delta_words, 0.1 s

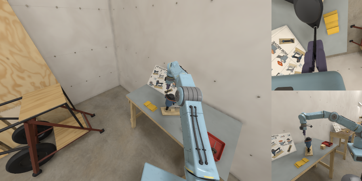R 287 491 647, 0 100 -1, -83 -1 -56, 4. Camera 1582, 0 63 78, 100 0 0

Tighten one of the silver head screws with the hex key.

R right 3 away 2 cw 26 tipright 1 close 4
